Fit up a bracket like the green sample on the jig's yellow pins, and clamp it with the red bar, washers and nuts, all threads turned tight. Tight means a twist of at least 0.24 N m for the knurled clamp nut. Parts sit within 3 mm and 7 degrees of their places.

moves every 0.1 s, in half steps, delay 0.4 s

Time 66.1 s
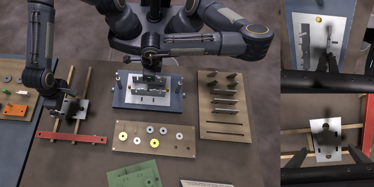C567 R421687317500600500490500400108e432588384 L508687346500600500510500599006e586620341

hold
L501478503e502498501
L501456503500500500503
L506432502
L515414501e513462523
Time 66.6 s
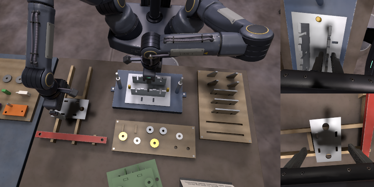C567 R421687317500600500490500400108e432588384 L509687346500600500510500599020e586620341

L531416502e531468527
L550432502
L573456501
L590478500e584494544
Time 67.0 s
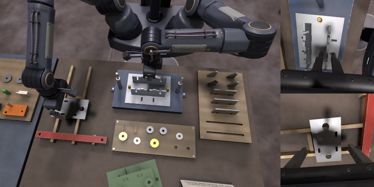C567 R421687317500600500490500400108e432588384 L509679346500600500510500599020e587617342

L603496500e595508550
L607508501e596516555
L607514501e591520562
L608514499e590524567
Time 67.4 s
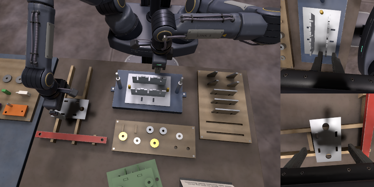C567 R421687317500600500490500400108e432588384 L519665346500600500510500599023e597610350

L605514501e580528570
L607514501e577532574
L607518501e570538576
L601524499e557522584
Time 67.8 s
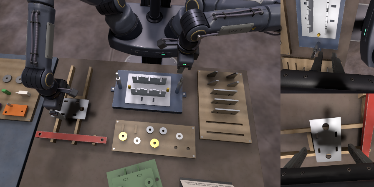C567 R421687317500600500490500400108e432588384 L541665345500600500510500599023e618613362

L592536501e544512584
L576544500e534518564
L552550500
L529548501
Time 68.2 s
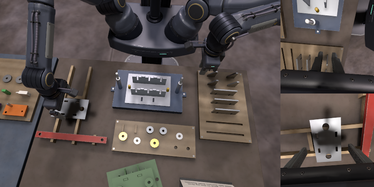C567 R421687317500600500490500400108e432588384 L567669345499600500510500599023e637621383

L512540502
L504524501
L499512502
hold
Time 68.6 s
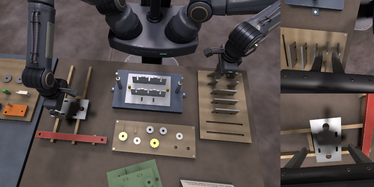C567 R421687317500600500490500400108e432588384 L580678344500600500510500599023e642624392

L499498502
hold
hold
hold
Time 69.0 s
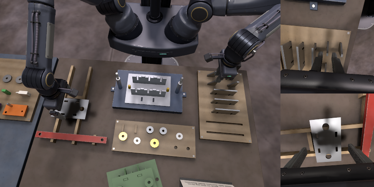C567 R421687317500600500490500400108e432588384 L582684344500600500510500599023e644627393

L499512502
L501526503
L501536503e504526493
L501536503
L499532502
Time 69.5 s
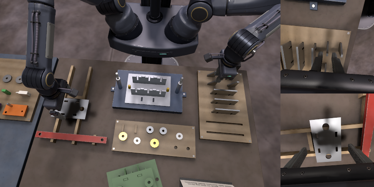C567 R421687317500600500490500400108e432588384 L582684344500600500510500599023e644627393

L499522502
L499512504
hold
hold
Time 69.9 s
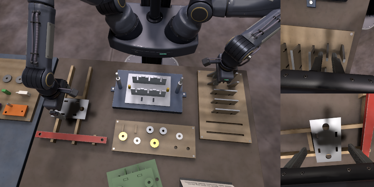C567 R421687317500600500490500400108e432588384 L582692344500600500510500600023e645631392

L500498500500500500477
hold
hold
hold
hold
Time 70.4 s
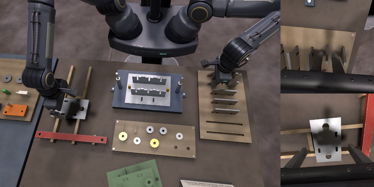C567 R421687317500600500490500400108e432588384 L582695345500600500510500599023e645633392

hold
hold
hold
L499478502
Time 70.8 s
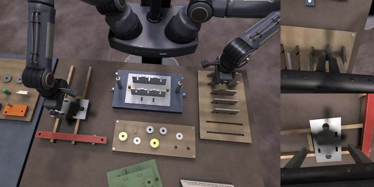C567 R421687317500600500490500400108e432588384 L582695344500600500510500599006e645633391

L499452502500498500500
L497424501500490500500e492464506
L494404500500478500500e487452506
L484396499500470500500
L470396496500466500500
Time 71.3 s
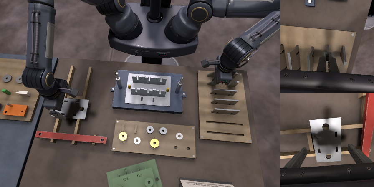C567 R421687317500600500490500400108e432588384 L582693344500600500510500599005e645632392

L451402490500464500500
L433418486500466500500
L415438483500466500500e438438450
L403454481499466502500e431448440
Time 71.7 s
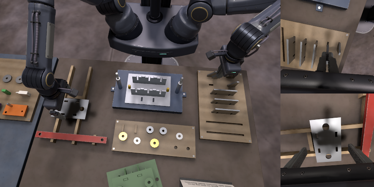C567 R421687317500600500490500400108e432588384 L581675344500600500496500600005e642621393

L397466479499466502500e428454438
L396468478499464502500e422462437
L396470478499464502500e419474433
L396472478499466502500e419484433
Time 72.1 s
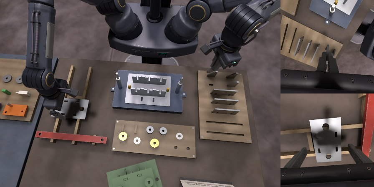C567 R421687317500600500490500400108e432588384 L567657341501600500470500596005e630605386

L396474476499466502500e414490436
L394474478500464500500e409496438
L396474478500466500500e407500444
L396478478497466501500e405504450
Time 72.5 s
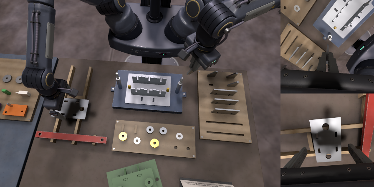C567 R421687317500600500490500400108e432588384 L542649336500600500444500583005e609596370

L406496480497468501500
L418518481500470500500
L435550485500470500500
L455574489497470501500
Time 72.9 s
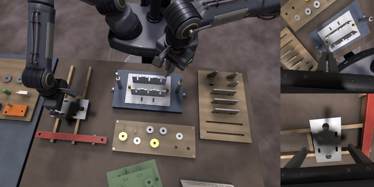C567 R421687317500600500490500400108e432588384 L519644331500600501425500566005e589595358

L474594496497468501500e486532472
L488604498499468502500
L498606499501468503500
L502598501500470500500
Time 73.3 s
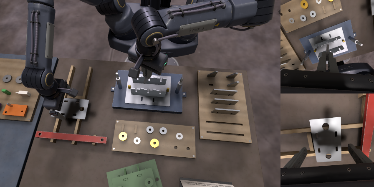C567 R421687317500600500490500400108e432588384 L504648327501600501413500549005e577598353

L503582503500474500500e497526482
L501566503500480500500e497526482
L501544503499486502500e500520487
L501526503
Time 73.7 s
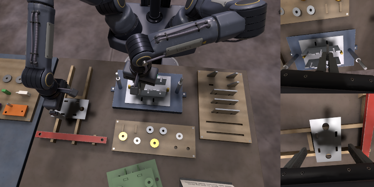C567 R421687317500600500490500400108e432588384 L500670326500600500404500527005e575604348

L504512501500498500500
hold
L501498503
hold
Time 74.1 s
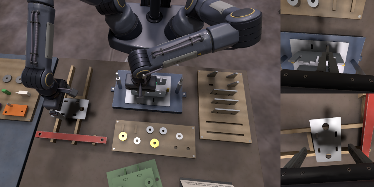C567 R421687317500600500490500400108e432588384 L500684326500600500401500511005e574608344

hold
hold
L503508505
L502518507
L503522505498498499500
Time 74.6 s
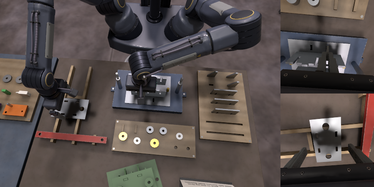C567 R421687317500600500490500400108e432588384 L500686326500600500401500510005e574609344

L503520503
L501512503
hold
hold
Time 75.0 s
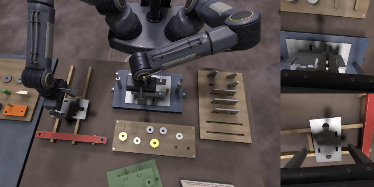C567 R421687317500600500490500400108e432588384 L500689327500600500401500510005e574610344

L502502501499500502511
hold
hold
hold
hold
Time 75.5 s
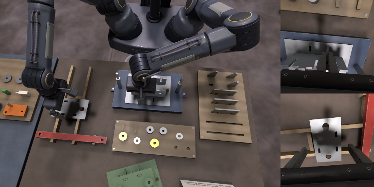C567 R421687317500600500490500400108e432588384 L500691327500600500400500510005e573610343

L501500503
hold
hold
hold
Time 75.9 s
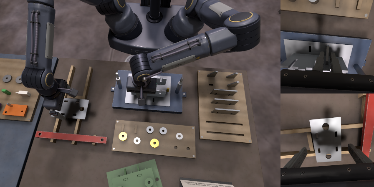C567 R421687317500600500490500400108e432588384 L500691327500600500400500510016e574610343

L501478503
L502452501500502500506
L504424501500514500500e508478515
L508406502500526500500e513476517
L520396504500534500500e522470522
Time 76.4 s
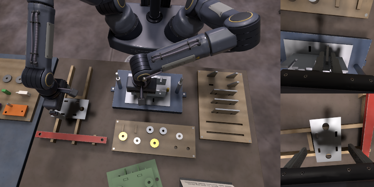C567 R421687317500600500490500400108e432588384 L500691327500600500400500510016e574610343

L535402507500536500500e531470527
L556422510501534498500e547474530
L573444514501532498500e563478533
L592472515500534500500e580484539
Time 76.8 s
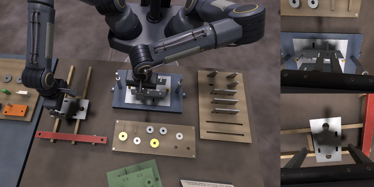C567 R421687317500600500490500400108e432588384 L501677327500600500402500519016e576605347

L606494518500536500500e590492546
L612506518501536498500e590496553
L612510518501536498500e586498558
L610512519500536500500e583502563
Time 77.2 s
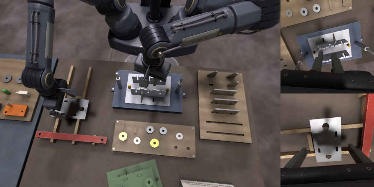C567 R421687317500600500490500400108e432588384 L511660329500600500410500543022e586599353

L611512520502538501500e578504570
L610510519503538499500e571508572
L610512517501538498500e567514572
L610512517501536498500e565520572
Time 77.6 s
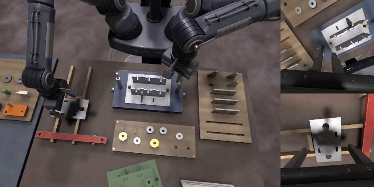C567 R421687317500600500490500400108e432588384 L534660332500600499425500566022e605597365

L610512517501536498500e561528571
L610512519500538500500e559536570
L610512517500538500500e555544569
L608518518501536498500e549548562
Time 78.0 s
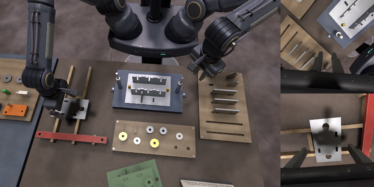C567 R421687317500600500490500400108e432588384 L558663335499600500446500584022e622599381

L604526517501536498500e545554557
L590542515501536498500e539556547
L573558514501532498500e532556536
L547562509500528500500e525552521
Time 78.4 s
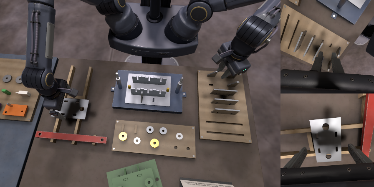C567 R421687317500600500490500400108e432588384 L581665339499600500471500596022e635606397

L524556504498522499500
L510544503499516497500
L501528503501510498500
L499512502500504500500
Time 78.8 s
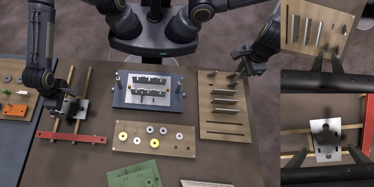C567 R421687317500600500490500400108e432588384 L601674342500600500497500600022e643618408

hold
hold
hold
hold
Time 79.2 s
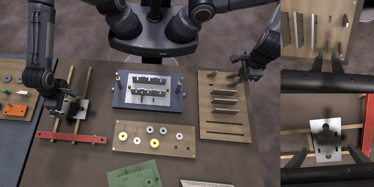C567 R421687317500600500490500400108e432588384 L604684342500600500510500600022e646625409

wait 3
L497512501
L497526501
L499536502
L499536502e506524494
L499532502
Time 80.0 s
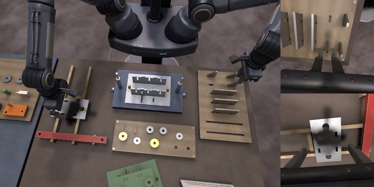C567 R421687317500600500490500400108e432588384 L604684342500600500510500600022e646625409

L499524502
L499512502
hold
hold
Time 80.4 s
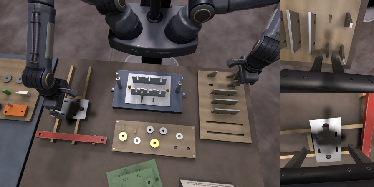C567 R421687317500600500490500400108e432588384 L604691342500600500510500600022e647629408

L499498502500502500478
hold
hold
hold
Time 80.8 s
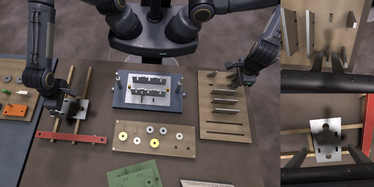C567 R421687317500600500490500400108e432588384 L604695342500600500510500600022e648630407

hold
hold
hold
hold
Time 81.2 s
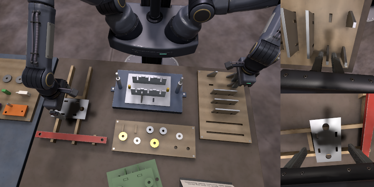C567 R421687317500600500490500400108e432588384 L604695342500600500511500599014e648630407

L499478502
L497454501500498500500
L491430501500488500500e489464501
L482416498500480500500e485456495
L458414495500472500500e476444477
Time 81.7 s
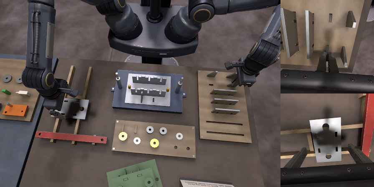C567 R421687317500600500490500400108e432588384 L604695342500600500511500599005e648630407

L434424489500468500500e469440460
L413436484500464500500e461438445
L403450483500464500500e455442437
L399458482500464500500e450446435
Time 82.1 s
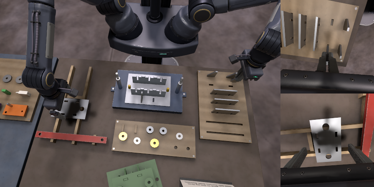C567 R421687317500600500490500400108e432588384 L602679342500600500501500600005e645623408

L396460483499464502500e443450435
L396460483499464502500e441456436
L401462482499464502500e438462438
L399462482500464500500e435468435
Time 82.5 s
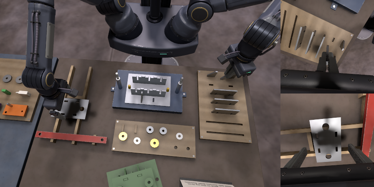C567 R421687317500600500490500400108e432588383 L583667338501600500475500597005e637610397

L396460483500464500500e431476433
L399462482497466501500e430484437
L399462482497466501500e426488438
L396462483499464502500e419492438
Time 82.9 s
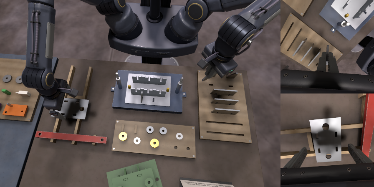C567 R421687317500600500490500400108e432588384 L558658333500600501447500585005e621598380

L396464483499464502500e416496441
L406480484500468500500e423502447
L415500485498470499500e427508453
L432530488497472501500
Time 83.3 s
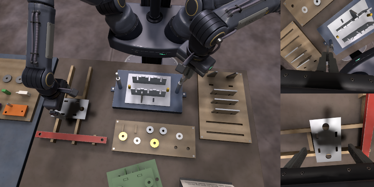C567 R421687317500600500490500400108e432588384 L539651330500600500429500570005e609596370

L446556493499472502500
L466582495499470502500
L482598498499466502500e490528472
L494604500499466502500e496532473
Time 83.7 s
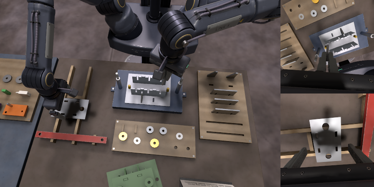C567 R421687317500600500490500400108e432588384 L519649326501600500414501551005e592596359

L499598502499468502500e497530476
L501582503500474500500e497524482
L503562503500480500500e497520484
L501542503500486500500
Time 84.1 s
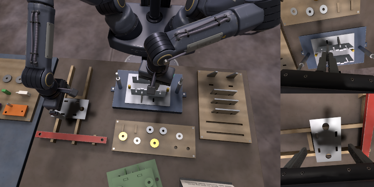C567 R421687317500600500490500400108e432588384 L512667325500600500405500530005e586600353

L502528501
L501512503
hold
L502498501
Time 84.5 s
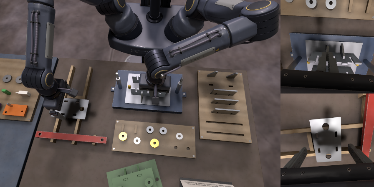C567 R421687317500600500490500400108e432588384 L512683325500600500401500512005e585605348

hold
hold
hold
hold
